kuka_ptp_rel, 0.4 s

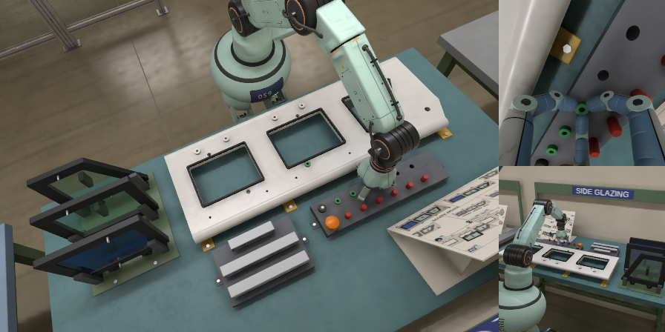R joints -5 43 70 -1 57 7, 594 53 21, 0 0 -100, 100 -3 0, 14, tips 0 -15 133, 13 8 133, -13 8 133. Torso joints 232. Base. Camera 809 -328 866, -46 11 -88, 43 90 -11

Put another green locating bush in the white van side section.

PTP_REL {A1 0.00, A2 -0.61, A3 -0.05, A4 0.01, A5 0.64, A6 -0.01}
GRIP(0.0)
SET_thumb({thumb_x 0.0, thumb_y 0.2, thumb_z -2.5})
SET_index({index_x -2.1, index_y -0.8, index_z -4.3})
SET_middle({middle_x 2.8, middle_y -1.5, middle_z -4.3})
